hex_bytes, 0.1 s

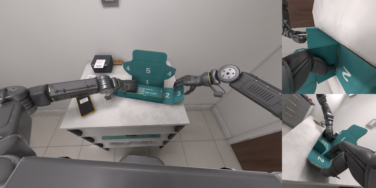R 209 429 330, -24 97 7, -92 -24 32, 46, tips 13 10 105, 17 68 105, 4 69 105, -11 69 102, -24 70 91. L -55 486 414, 12 64 76, -97 -9 23, 0, tips 14 -36 103, 17 -47 105, 1 -43 105, -10 -42 101, -23 -41 91. Base. Camera 1356, 0 81 59, 100 0 0

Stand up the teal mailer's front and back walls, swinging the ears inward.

7F07FA81D8008008006C98008008008008008008008008008008008008008008007FF801807800800800FFF800800800800800800800800800800800800800800800800800800
